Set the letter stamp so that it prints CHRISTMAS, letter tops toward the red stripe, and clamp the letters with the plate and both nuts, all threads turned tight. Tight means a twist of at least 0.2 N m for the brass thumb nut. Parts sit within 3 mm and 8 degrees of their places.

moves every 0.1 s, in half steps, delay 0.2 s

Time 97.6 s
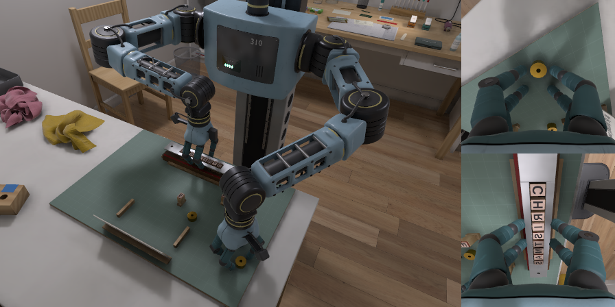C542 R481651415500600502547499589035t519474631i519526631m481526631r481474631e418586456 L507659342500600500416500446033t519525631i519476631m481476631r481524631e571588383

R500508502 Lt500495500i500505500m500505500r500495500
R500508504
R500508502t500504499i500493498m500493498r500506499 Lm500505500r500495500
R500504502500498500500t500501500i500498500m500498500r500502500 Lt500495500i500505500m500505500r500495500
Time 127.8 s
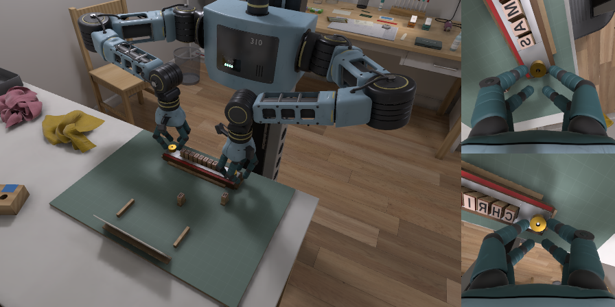C542 R458652432500600500400500501026t518479631i519521631m481514629r481485629e400587481 L508652400500600500568500573031t518524631i519477631m481483629r481517629e581580385

R483498485500340500500m500504501r500496501e500494502 L501500526500340500500e488494499
R487498481500340500500e502494494 L495498526500340500500
R491500480500340500500e505496488 L491498524500340500500
R497500478500340500500e507496482 L485498521500340500500
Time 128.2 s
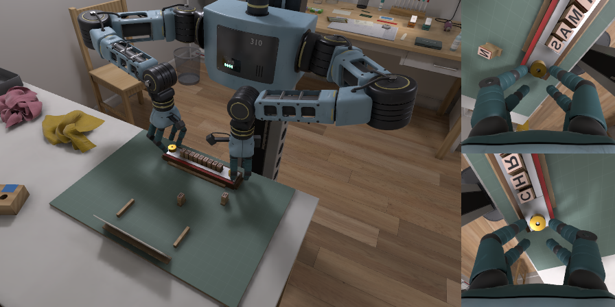C542 R455651431500600500435500424031t518476631i519524631m481522630r481478630e400586483 L509651403500600500486500599031t518524631i519476631m481477631r481523631e581580385

R501500476500340500500e507498480 L481500517500344500500t500496500i500505500m500504500r500495500
R507500476500340500500e509498476 L481502511500358500500
R513498479498340500500m500501500e511498475 L484504507500382500500t500496500m500505500
R519498483498340500500e513498473 L490504505500422500500t500496500i500504500m500504500r500496500
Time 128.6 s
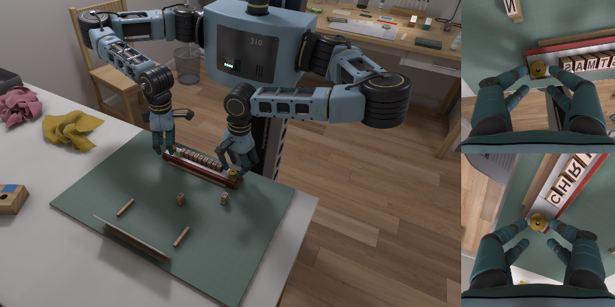C542 R454651427500600500518500402031t518476631i519523631m481523631r481477631e401585481 L507651407500600500414500551030t518523631i519477631m481477631r481523631e578579384

R523498487498344500500t501505500i500495500m500496500r500504500e509498478 L496502504500458500500t500496499i500508498m500507498r500493498
R520502493500364500500e509500480 Lt500487495i500522491m500521491r500479491
R516504497500390500500r500504500 Lt500479489i500533481m500531482r500468481
R512504499500430500500t500504500i500496500m500496500r500504500 Lt500481491i500529484m500524487r500476486
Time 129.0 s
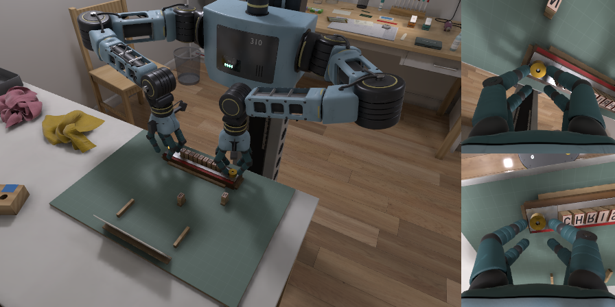C542 R456651424500600500588500452029t518477631i519523631m481523631r481477631e402584477 L505652407500600500400500501021t518519631i519481631m481483631r481517631e575579384

Rt500505499i500493498m500493498r500507498 Lt500482493i500527486m500515492r500485492
Rt500514495i500479491m500480492r500520492 Lt500484494i500525488m500513494r500487494
R502500502t500521490i500468483m500470484r500530484 Li500524489m500512494r500488494
Rt500519491i500471485m500478488r500523488 Lt500485495i500523490m500511495r500489495
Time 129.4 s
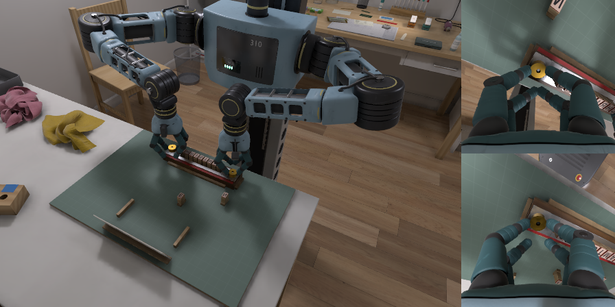C542 R458652423500600500600500499021t519482631i519519631m481517631r481482631e403585475 L505652407500600500400500499017t518517630i519484630m481494626r481505626e575580384

Rt500518493i500473488m500487494r500513494 Lt500486495i500521491m500509495r500491495
R500498502500514500500t500514495i500478491m500492497r500508497 L504498502498516502500t500488496i500519492m500507497r500492497
R496498502500538502500t499513495i500479491m500493497r500507497 L508500500498546502500t500489496i500518493m500506497r500494497
R490498505500574502500t500512496i500481493m500495498r500505498 L514500499500584500500t500490497i500517494m500505498r500495498
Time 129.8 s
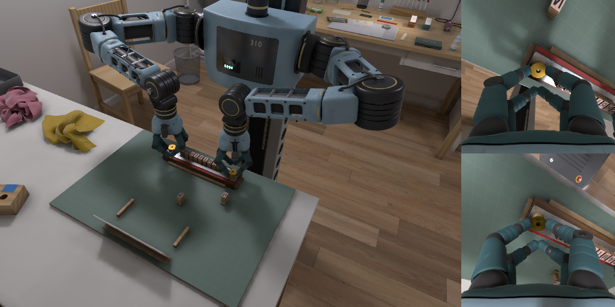C542 R458652423500600500600500500017t519484630i519517630m481505626r481495626e403585475 L505652407500600500400500499018t518517630i519483630m481494627r481505627e575580384

R484500507500610500500t500511497i500483494m500497499r500504499 L518500495500618500500i500516494m500504498r500496498
R481500513500638500500t500510497i500485495m500498499r500502499e491500520 L520500491500642500500t500491497i500515494
R481500517500652500500t500509498i500487496m500499500r500501500e491498522 L521500485500654500500i500515495m500503499r500497499
R485500521500658500500t500507497i500489496m500501500r500499500e489498525 L517500481500658500500t500492497i500514495m500502499r500498499
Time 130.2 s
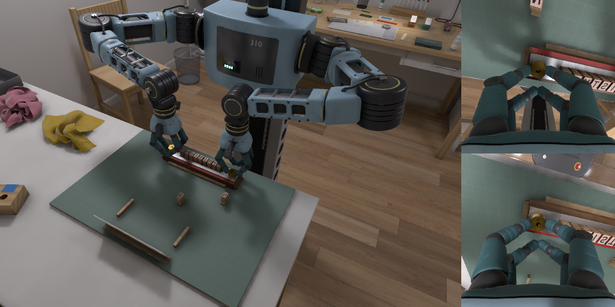C542 R457652423500600500595500468018t519483631i519517631m481506627r481494627e403585476 L506652407500600500407500536018t518517630i519483631m481494627r481506627e577580384

R491500524500658500500t500506498i500490497m500503501r500497501e491502524 L511500479500660500500t500492498i500513496e516498503
R495500526500660500500t500505499i500492498m500504502r500496502e491504520 L505500476500660500500t500493498m500501500r500499500e510496502
R501500526500660500500t500504499i500493498m500504502e495506518 L501500476500660500500i500512496e506498500
R505500526500660500500t500506498i500491497m500502500r500498500e495504514 L495500478500660500500e496500500
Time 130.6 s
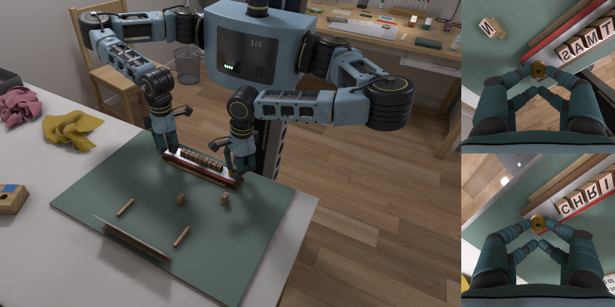C542 R454652426500600500537500407018t518483631i519518631m481508628r481492628e401585480 L509652404500600500467500594018t518517630i519483631m481493627r481506627e581581385

R511500525500660500500t501505498i500492497m500501500r500499500e498504508 L489500479500660500500t500493498i500511496m500501500r500499500e494502498
R515500521500660500500i500493498m500501500r500498500e500502502 L485500483498660500500t500494498i500510496m500499500r500500499e486500497
R519500517500660500500i499492497m500500501r500499500e502504496 L481500487498660500500i500509497r500501500e480498497
R521500513500660500500t500507498i499489496m500497499r500503499e502506492 L480500491500650500500t500495498m500499500
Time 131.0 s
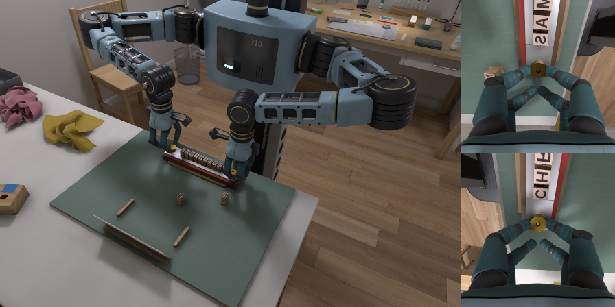C542 R454652430500600500461500408019t518483631i519518631m481511629r481490629e400586483 L509652401500600500543500590019t518518631i519483631m481493628r481507628e582580385

R524500509500660500500t500508497i499487496m500495498r500505498e505506486 L480500495500632500500i500510497
R524500503500648500500t500509497r500505498e507506480 Lt500497499i500505498
R520500501500626500500i499488496e509504480 L500498500500514500500t500499500i500501500
R512498501500576500500t500504499i500494498m500501500r500500501e505508488 L510498502500444500500t500502500i500498500m500498500r500502500
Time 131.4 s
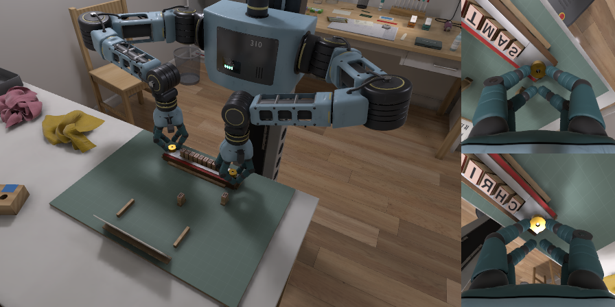C542 R457652432500600500401500483018t519482631i519517631m481509628r481491628e400586482 L506652398500600500598500518019t518518630i519483631m481491628r481507628e579580384

R504498502500514500500t500499500i500500499m500502501r500498501e500506498 L518496507498392500500t500504500i500496500m500496500r500504500
R494498504500450500500t500498500i500502500m500504501r500496501 L521494511498362500500t500506500i500494500m500490501r500510501
R484496503500398500500t500496500i500504500m500505501r500494501 L521494517500348500500m500489502r500512502
R478496501500364500500t500494500i500505500m500510501r500490501e493492518 L519496521500342500500t500502500i500497500m500490502r500511502
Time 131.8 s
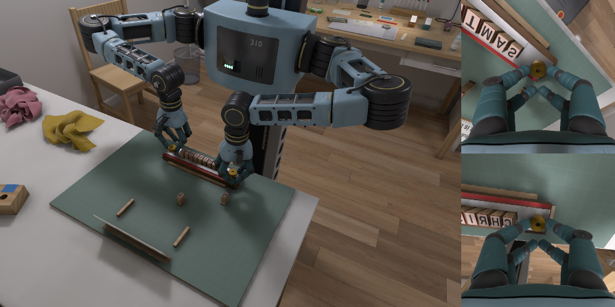C542 R460652432500600500406500533019t519482631i519518631m481508628r481492628e401587480 L506652398500600500596500529023t518520630i519481631m481490628r481509628e579580384

R476496497500348500500t500494500i500506500m500511502r500490502e495492514 L515498523500340500500m500493502r500508502
R478496491500342500500t500498500i500503500m500510502r500491502e495492512 L509500524500340500500
R481498487500340500500i500501500r500494502e498494506 L503500526500340500500
R485498483500340500500m500504501r500496501e502496496 L497500526500340500500
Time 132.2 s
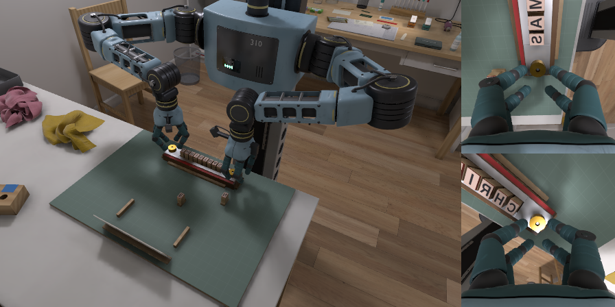C542 R457652432500600500405500470030t519476631i519523631m481516629r481484629e400587482 L509651401500600500540500591032t518524631i519476631m481479630r481520630e582580385

R489498479500340500500e504496490 L493498526500340500500
R495498478500340500500r500498500e505498486 L487498521500340500500m500499500
R499500476500340500500e509498478 L483500519500340500500
R505498476500340500500e509498476 L481500515500350500500t500496500i500505500m500504500r500496500
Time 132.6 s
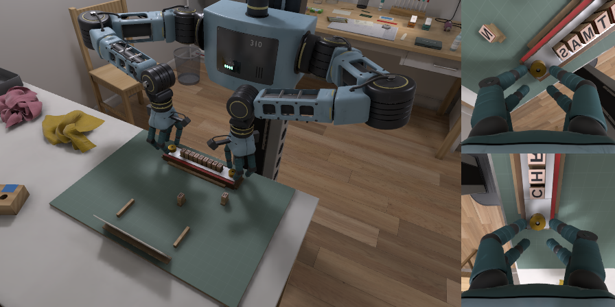C542 R454651429500600500464500407032t519476631i519524631m481522631r481478631e400586483 L509651405500600500454500589032t518524631i519476631m481477631r481523631e581580385

R511500479500340500500e509498476 L481504511500368500500
R517500483500340500500e509498476 L486506507500402500500i500505500
R519500485500340500500e511500475 L492504504500440500500t500496500i500505500m500504500r500496500
R521500489500354500500t500505500i500495500m500496500r500505500e509500478 L498500502
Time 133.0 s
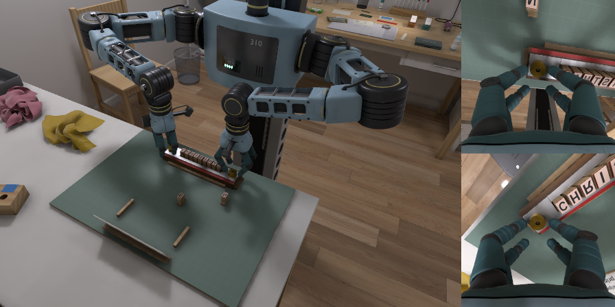C542 R454651425500600500550500413031t519476631i519524631m481523631r481477631e401585479 L506652407500600500403500525026t518521631i519479631m481479631r481520631e576579384

R518502493498376500500e507500484 Lt500499500i500504499
R514504499498410500500t500505500i500495500m500496500r500505500 Lt500491496i500517493m500515494r500485494
R510502500t500504500i500495500m500496500r500504500 Lt500483492i500528486m500526487r500474487
R506502502500476500500t500505499i500492498m500493498r500508498 Lt500481492i500529485m500526486r500474486
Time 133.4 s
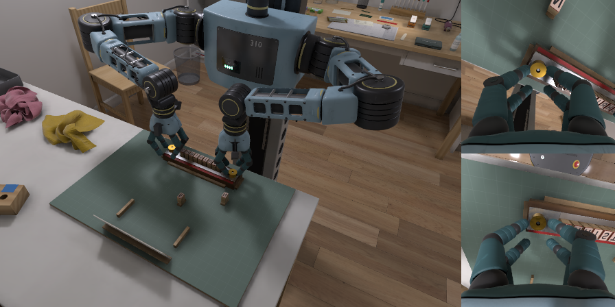C542 R457652423500600500598500478025t519480631i519521631m481521631r481479631e403585476 L505652407500600500400500499021t518519631i519481631m481483631r481517631e575580384

Rt500513494i500479491m500480492r500520491 Li500528486m500516491r500484491
Rt500521490i500468483m500471484r500530484 Lt500484494i500526488m500513494r500487494
Rt500518492i500472486m500479489r500521489 Lt500485495i500524489m500512495r500489495
R500498502500506500500t500516494i500475489m500489495r500511495 L502498502498506502500t500486495i500523490m500510495r500490495
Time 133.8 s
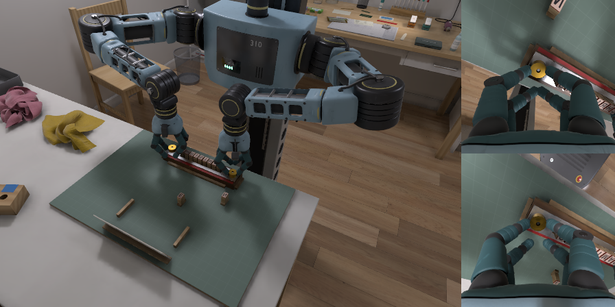C542 R458652423500600500600500501020t519482631i519518631m481513629r481488629e403585475 L505652407500600500400500499017t518517630i519484630m481495626r481505626e575580384

R496498504500526500500t500515495i500477490m500490496r500509496 L506498500498532502500t500487496i500521491m500509496r500491496
R492498504500556500500t500514495m500491496 L512498501500564500500t500488496i500519492m500507497r500493497
R488498507500594500500t500511496i500482493m500495498r500505498 L516498497500602500500t500489496i500518493m500506497r500494497
R483498511500626500500t500509497i500485495m500499499r500502499e493500516 L520498493500630500500t500490497i500516494m500505498r500496498e520498503
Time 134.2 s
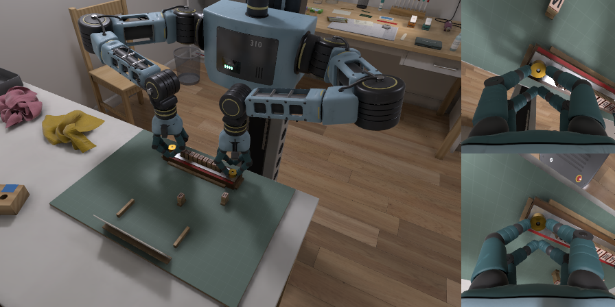C542 R458652423500600500600500497018t519483630i519518631m481506627r481495626e403586475 L505652407500600500400500504018t518517630i519484631m481494627r481506627e576580384

R481498515500646500500t500507498i500489496m500501500r500499500e491498520 L521500487500648500500t500491497i500515494m500503498r500497498e524496503
R483498519500656500500t500508498i500487496e491498522 L519500485500656500500i500515495m500503499r500498499e522496503
R489500523500658500500t500509497i500486495m500498499r500502499e491502522 L513498481500660500500t500492497i500514495m500502499e516502503
R493500526500660500500t500510497i500484495m500496499r500504499e491504520 L509498478500660500500e512504503
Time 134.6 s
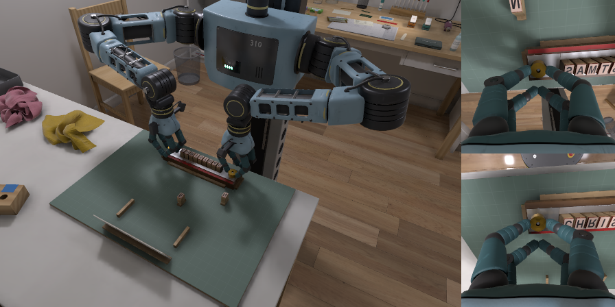C542 R455652424500600500580500441019t518482631i519518631m481507627r481494627e402586478 L508652406500600500422500563018t518518630i519483631m481494627r481506627e579580384

R499500526500660500500t501511496i500484494r500505498e493504518 L503500476500660500500t500492498i500514495m500502499r500498499e510504500
R503500526500660500500e495504514 L499500478500660500500e504500500
R509500524500660500500t501510497i500485495r500503499e496504510 L493498480500660500500e494498500
R515498523500660500500t500509497i500486495m500498499r500502499e498504504 L487498481500660500500e492502498
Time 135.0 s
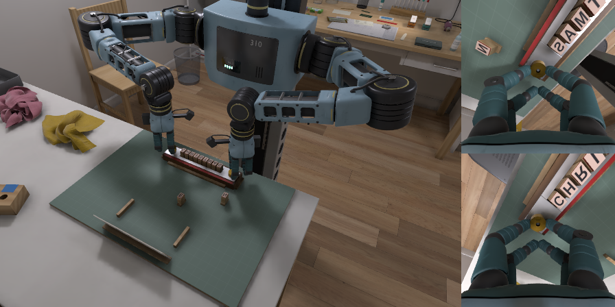C542 R454652428500600500505500400019t518482631i519518631m481507627r481494627e400586482 L509652403500600500499500600019t518517630i519483631m481494627r481507627e582580385

R519498519500660500500i500487495m500499499r500501499e500506498 L483500485500660500500t500494498i500513496m500501500r500499500e484502497
R521500515500660500500r500501500e502506492 L481500489500658500500i500511496m500499500r500501500e480500497
R524500509500660500500t500508498i499488496m500499500e505506486 L480500493500642500500t500495499r500501501
R526498505500656500500i499487496r500501500e507504482 L482500497500614500500t500496499i500508498
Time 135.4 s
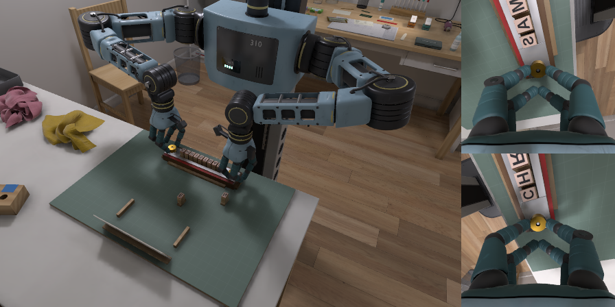C542 R455652431500600500425500434019t518482631i519518631m481507627r481494627e400587483 L508652399500600500577500563019t518517631i519483631m481493627r481507627e581580385

R522500501500636500500i499487495e505506482 L494498500500548500500t500499499i500503499
R518500499500606500500t500507498i499490497 L504498502500480502500t500501500i500499500
R508498498500546500500t500502499i500497499m500500499r500501500 L516496505500416502500t500503500i500497500m500497501r500502500
R498498502500482500500t500499500i500501500m500501500r500499500 L520496509500374500500t500505500i500495500m500495501r500505500
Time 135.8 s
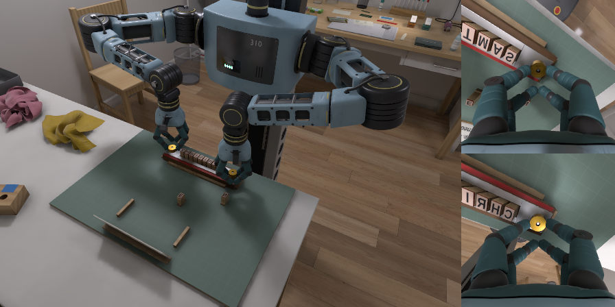C542 R459652432500600500401500513020t518482631i519518631m481508628r481493628e401587481 L505652398500600500600500503020t518518631i519482631m481492628r481508628e578580384

R488496503500420500500t500496500i500503500m500503500r500497500 L521496513500352500500t500506500i500494499m500488502r500511501
R480496503500378500500t500495500i500505500m500505500r500494500 L519496517500344500500t500503500i500496499m500488502r500512502e514498503
R478496499500356500500t500494500i500505500m500511502r500488502 L515498523500342500500i500499500m500490502r500510502e508494502
R476496495500346500500t500498500i500503500m500511503r500488503 L513498525500340500500m500493502e502494502
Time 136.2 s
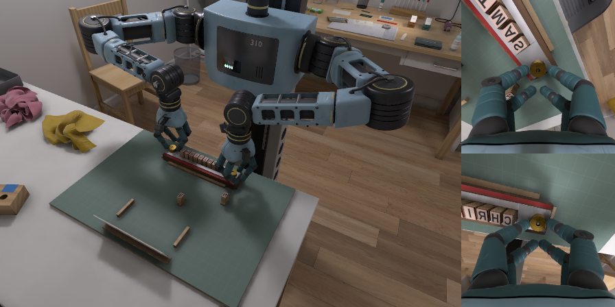C542 R459652432500600500403500526022t518481631i519520631m481508628r481493628e401588481 L507652399500600500588500548027t518522631i519479631m481490628r481511628e581580385

R481496489500342500500i500501500m500510503r500490503 L507498526500340500500r500504501e498498500
R483498485500340500500t501501500r500493502 L501498526500340500500e488496499
R487500481500340500500m500504501 L495500526500340500500
R491500478500340500500e505494488 L489500523500340500500
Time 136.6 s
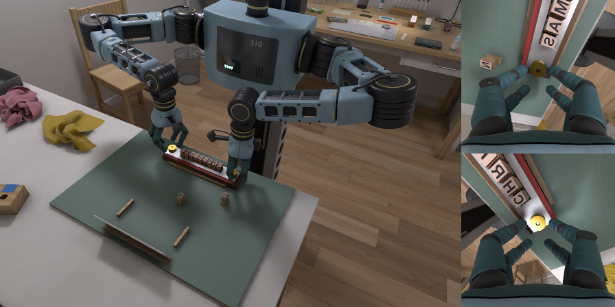C542 R456652432500600500414500450032t518476631i519524631m481518630r481482630e400587483 L509652402500600500519500598031t518524631i519476631m481478631r481521630e582579385

R497500476500340500500e505496484 L485500521500340500500
R503498476500340500500r500499500e507494480 L483500517500344500500t500496500i500505500m500505500r500496500
R509498478500340500500e509496476 L481502513500358500500
R513498481500340500500e509496476 L484504509500382502500t500496500i500505500m500505500
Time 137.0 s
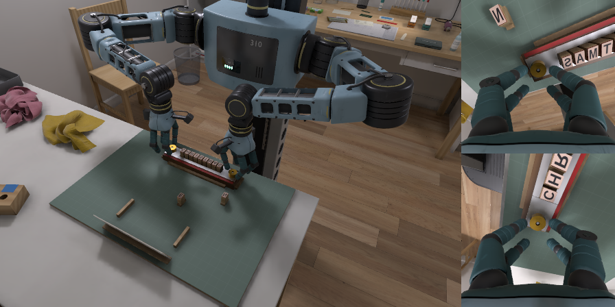C542 R454652428500600500496500400031t519476631i519524631m481523631r481477631e400587482 L508652406500600500427500569031t518524631i519477631m481477631r481523631e579579384

R517498483500340500500e511498475 L490504505500422502500t500496500i500504500m500504500r500496500
R521500487500344500500t500505500i500494500m500495500r500505500e511498475 Lt500496499i500508498m500507498r500494499
R520502491500364500500 L498500502500484500500t500487495i500522491m500521491r500480492
R518504497498390500500t500505500m500495500r500505500 Lt500479490i500533481m500531482r500470483
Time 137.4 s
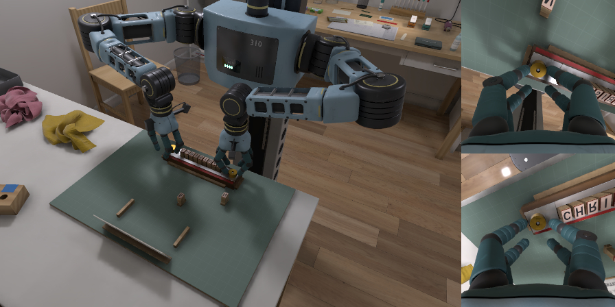C542 R455652424500600500575500434031t519476631i519524631m481523631r481477631e402586478 L505652407500600500400500506023t518520631i519481632m481482631r481519631e576579384

R512504499498430500500t500501500m500498500r500502500 Lt500481491i500530484m500524486r500476487
Rt500509497i500486495m500487495r500513495 Lt500482493i500528486m500515492r500485492
R502500502500486500500t500517493i500474488m500475489r500524489 Lt500484494i500525488m500512494r500488494
Rt500519491i500471485m500473486r500527486 Lt500486495i500524489m500510495r500490495
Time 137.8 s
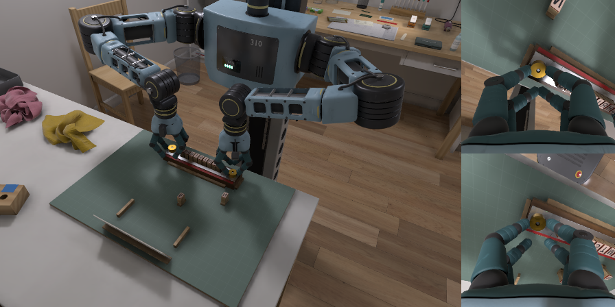C542 R458652423500600500600500495022t519481631i519519631m481518631r481482631e403586475 L505652407500600500400500499017t518517630i519484631m481496626r481506626e575579384

Rt500516493i500475488m500484492r500516492 Lt500487495i500522490m500509496r500491496
Rt500515494i500476489m500490495r500511495 Lt500487496i500521492m500508497r500492497
R498498502500514500500t500513496i500479491m500493497r500508497 L504498502500516500500t500488496i500520492m500507497r500493497
R494498502500540500500t500512496i500481492m500494497r500507497 L510498500500546500500i500519492m500506497r500493497
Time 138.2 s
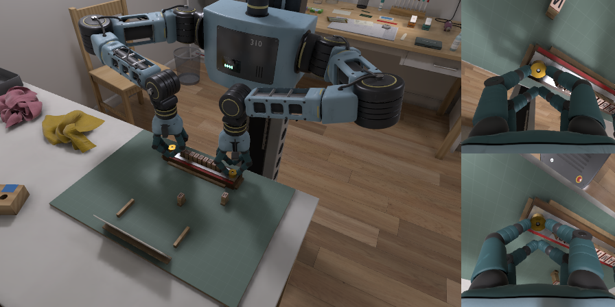C542 R458652423500600500600500501017t519483630i519517631m481505626r481494626e403586475 L505652407500600500400500499018t518517630i519484631m481495626r481507627e575579384

R490498505500576500500t500511497i500482493m500494498r500506498 L514498499500584500500t500489497i500518493m500505498r500494498
R484500507500612500500t500510497i500484494m500496499r500504499e495498514 L518498495500618500500t500490497i500516493m500504498r500496498
R481500513500638500500t500509497i500485494m500498499r500502499e493498518 L521498489500640500500t500491497i500515494m500503499r500497499
R483500517500650500500t500508498i500487496m500499500r500501500e491498522 L521500485500652500500t500492497i500514495m500501499r500498499
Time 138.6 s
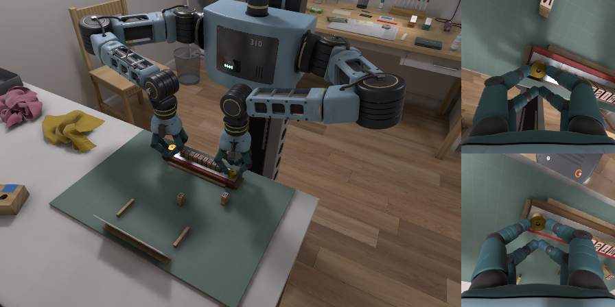C542 R457652423500600500599500483018t519483630i519517631m481506627r481494627e403587476 L506652407500600500402500520018t518518630i519483631m481495627r481507627e576579384

R485498521500656500500t500507498i500489496m500501500r500499500e493502520 L517500481500658500500t500493498i500512496m500500499r500499500
R491498524500658500500t500506499i500491497m500502501r500498501e493504520 L511498479500660500500i500511496m500499500r500501500
R495500526500660500500t500505499m500503501r500497501e493506522 L505498478500660500500t500494498
R501500528500660500500t500505499i500493498m500503501r500497501e495504516 L501500476500660500500
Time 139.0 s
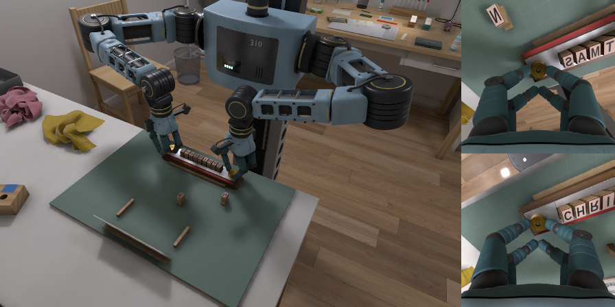C542 R454652425500600500557500418018t519483631i519517631m481507628r481493628e401586479 L509652405500600500447500585019t518518631i519483631m481494627r481508628e580580385

R507500526500660500500t500504498i500494498m500503501r500497501e495504514 L495500478500660500500t500493498i500512496m500501500r500499500
R513500525500660500500t500504499m500503501r500497501e498504508 L491498480500660500500i500513496m500502500r500498500
R517500521500660500500t500503499i500494498m500503501r500497501e500506500 L485498483500660500500t500492497i500514495m500502499r500497499
R521498517500660500500t500505499i500491498m500499500r500501500e500506496 L483498487500662502500t500492498r500498499
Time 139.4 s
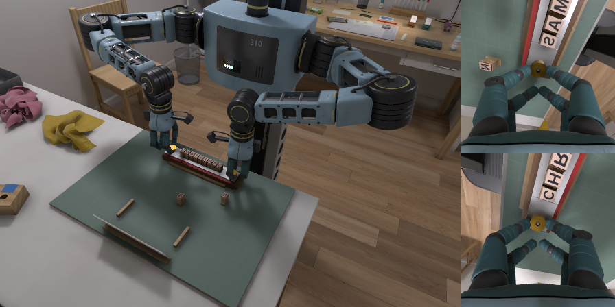C542 R453652429500600500483500402019t519482631i519518631m481509629r481490629e400587483 L509652402500600500521500598019t518518631i519483631m481493627r481509628e582580385

R523500513500660500500t500506498i500489497m500497499r500503499e502506490 L480498491500650502500t500493498i500513495r500499499
R526500507500660500500t500507498i500488496m500495498r500505498e505504484 L482498495500632500500t500494498i500512496m500500501r500501500
R524500503500648500500i500489496m500497499r500503499 L488498499t500497499i500506498m500500501r500500501
R520498499500626500500t500506498i500490497m500499500r500501500 L500498502500514500500t500500499i500501500m500501500r500499500
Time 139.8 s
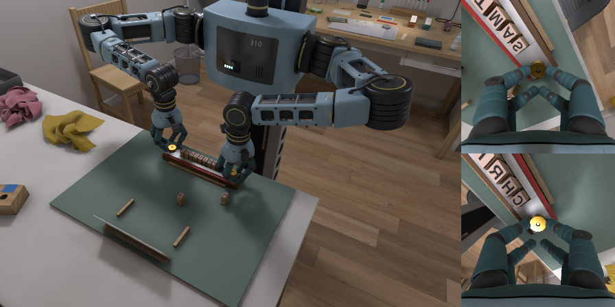C542 R456652432500600500408500462019t518482631i519518631m481510629r481489629e400588482 L506652398500600500594500535019t518518631i519483631m481494627r481508628e580580384

Rt500503499i500495498m500501500r500499500 L510496504500444500500t500502500i500498500m500498500r500501500
R504498502500514500500t501500500i500501500 L518496507500392502500t500504500i500496500m500496500r500504500e518494503
R494498504500450500500t500498500i500502500m500503500r500497500 L521496511498362500500t500506500i500494499m500489501r500510501
R484496503500396500500t500496500i500504500m500505501r500495501 L521496515500348500500t500504500m500487502r500511502
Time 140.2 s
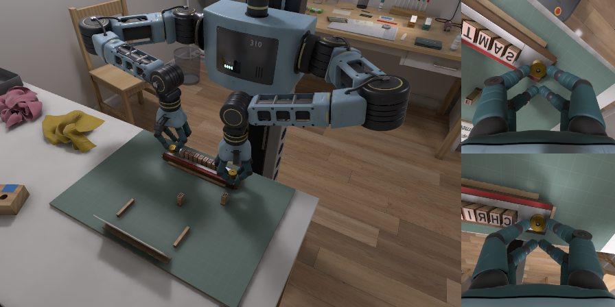C542 R460652432500600500405500532019t518482631i519518631m481508628r481492628e401589480 L505652398500600500599500513022t518519630i519481632m481493628r481509628e579580384

R478496501500364500500t500493500i500506500m500510502r500490502 L517496519500342500500t500501500i500497499m500488502r500510502
R476496497500348500500t500496500i500504500m500511502r500489502e495494516 L513498523500340500500i500499500m500492502r500507502e510496500
R478496491500344500500m500510502r500491502e496492510 L509498524500340500500e502498500
R481498487500342500500r500494501e498492504 L505500526500340500500m500497501r500503501e494494500
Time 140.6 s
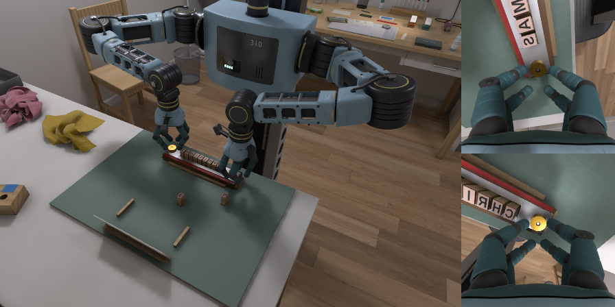C542 R458652432500600500400500491027t518478631i519522631m481513629r481487629e400589482 L508652400500600500560500580031t518524631i519476631m481482630r481518630e582580385

R485498483500340500500m500504501r500496501e500494498 L499500526500340500500
R489498479500340500500e502496492 L493500526500340500500
R495498478500340500500e505496486 L487500523500340500500
R499500476500340500500m500501500e507498480 L483498519500340500500
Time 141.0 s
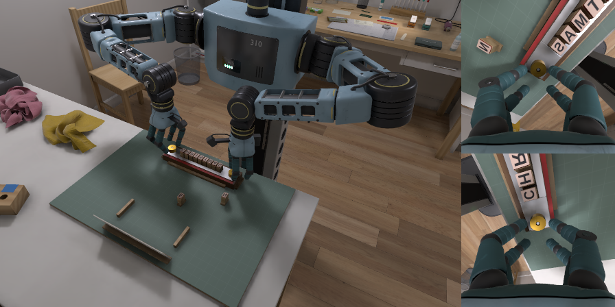C542 R454652430500600500444500417031t518476631i519524632m481522631r481478631e400587483 L509652404500600500475500597031t518523631i519476631m481477631r481523631e581579385

R505500476500340500500e509498476 L481500515500350500500t500496500i500505500m500505500r500495500
R511500479500340500500e509498476 L482502509500368500500
R517500483500340500500e509498476 L486506505500402502500i500505500m500505500r500495500
R521498485500340500500e509500476 L492504504500442502500t500496500i500505500m500504500r500496500
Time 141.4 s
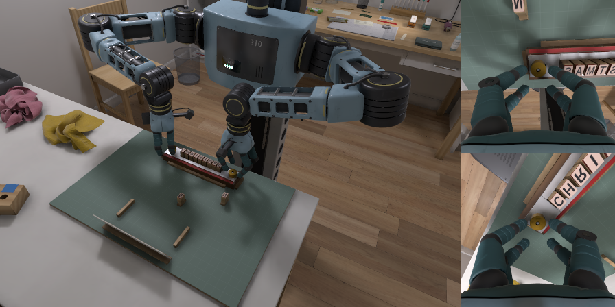C542 R454652427500600500518500402031t518476631i519524632m481523631r481477631e401587480 L507652407500600500414500551031t518523631i519476631m481477631r481523631e577578384

R521500489500352500500t500505500i500494500m500495500r500505500e509500478 Lt500496499i500508498m500507498r500492498
R520502493500374500500e509498480 L500500502500490500500t500487495i500522491m500521491r500479491
R514504497500410500500t500505500i500494500m500495500r500505500 Lt500479490i500533482m500531482r500469482
R508502500498448500500t500501500i500498499m500499500r500501500 Lt500482492i500528485m500522487r500478487
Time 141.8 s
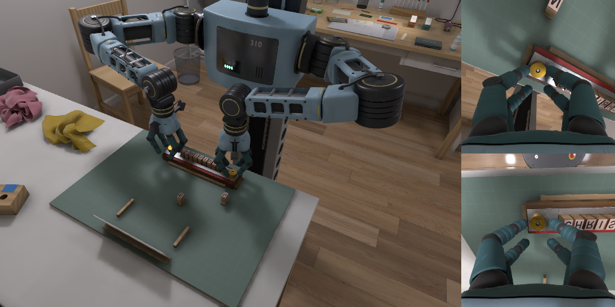C542 R456652423500600500592500462030t518477631i519523632m481523631r481478631e402587476 L505652407500600500400500501021t518518631i519481631m481483631r481516631e575579384

Rt500506498i500490496m500491497r500509497 Lt500483494i500526488m500514493r500486493
R502500502t500512495i500481492m500482493r500518493 Lt500485495i500524490m500512495r500488495
Rt500517493i500474488m500476489r500524489 L502498502t500486495i500522490m500510495r500490495
Rt500515494i500476489m500482491r500518491 Lt500487495i500521491m500509496r500491496
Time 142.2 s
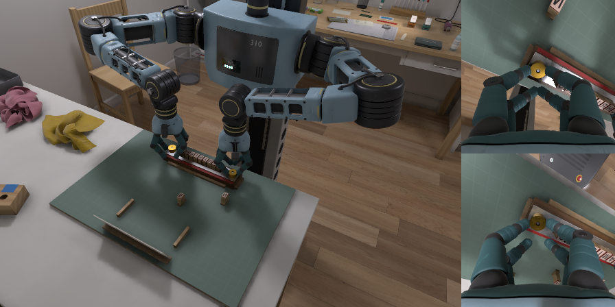C542 R458652423500600500600500500021t518481631i519518631m481518631r481483631e403587475 L505653407500600500400500499018t518517630i519483630m481495626r481505626e575579384

R500498502500504500500i500477490m500490495r500510495 L502498502500504500500t500490497i500517494m500505498r500495498
R498498502500522500500t500513495i500479491m500492496r500508496 L506498502500524500500t500491498i500515495m500503499r500497499
R494498504500548500500t500512496i500480492m500493497r500507497 L510498500500552500500t500492498i500513495m500502499r500498499
R488498505500582500500i500481492m500494497r500506497 L516500497500590500500t500493498i500512496m500501500r500499500
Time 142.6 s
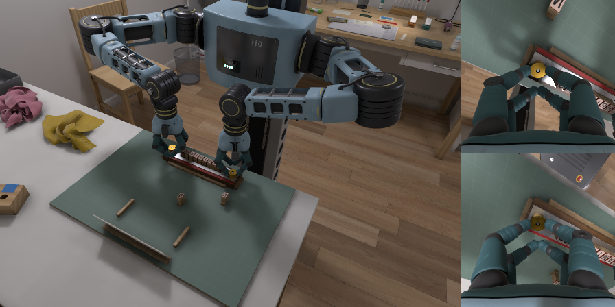C542 R458652423500600499600500500017t518483630i519517630m481506626r481495626e403587475 L505652407500600500400500499018t518517630i519483631m481494627r481506627e575579384

R484498509500612500500i500482493m500495498r500506498e495498514 L520500495500620500500t500494498i500510497m500499500r500501500
R483498513500630500500t500511496r500505498 L521500489500640500500t500495499i500508498m500498501r500502501
R483498515500638500500t500510497i500483494m500496499 L519500485500650500500t500496499i500507498m500497501r500503501
R487500519500642500500i500484494m500497499r500503499 L515500483500654500500i500506498m500497501r500503501
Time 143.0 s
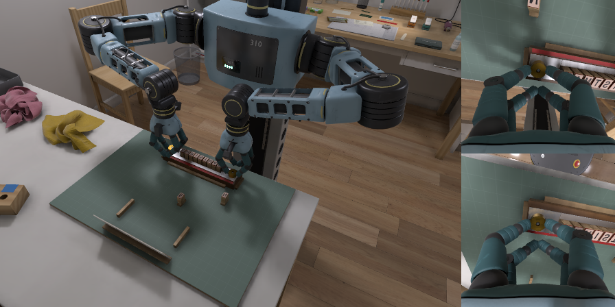C542 R456652423500600499593500463017t518483630i519517631m481506627r481494627e402587477 L507652407500600500408500539019t518518631i519483631m481493628r481507628e577579384

R491500522500640500500t500509497i500485494 L511500479500654500500m500497501r500503501e516498503
R495498520500622500500t501508497i500486495m500498499r500502499e493500516 L505500478498654500500t500496499i500505498e508494502
R497498516500592500500t500506499i500490497m500499500r500501500 L501500476498654500500i500506498r500501500
R500498508500540500500t500502500i500496499 L495500478500654500500t500495499i500507498m500501500r500499500
